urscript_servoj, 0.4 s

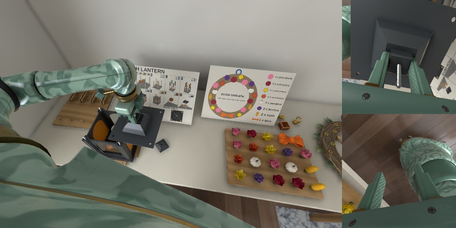R joints 53 78 -123 139 40 -69 22, 123 -313 160, 1 -1 -100, -99 12 -1, 48. L joints 38 63 -54 126 101 -111 12, 330 282 275, 0 -2 -100, 98 19 -1, 32. Torso joints 488. Base. Head 24 55. Camera 92 29 754, 52 23 -82, 40 -92 0
servoj([0.9276, 1.3618, -2.1536, 2.4249, 0.6977, -1.2089, 0.3796]) # right
rq_move(143) # right
servoj([0.6646, 1.0921, -0.9350, 2.1932, 1.7648, -1.9348, 0.2120]) # left
rq_move(182) # left
set_torso([0.488])
set_base([0.000, 0.000, 0.0000])
set_head([0.4127, 0.9644])

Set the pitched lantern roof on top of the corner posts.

servoj([0.9262, 1.3612, -2.1541, 2.4261, 0.6954, -1.2114, 0.3830]) # right
servoj([0.5822, 1.2447, -0.8781, 2.2064, 1.7455, -1.7981, 0.0772]) # left
rq_move(211) # left
set_base([0.000, 0.000, -0.0001])
set_head([0.4133, 0.9625])
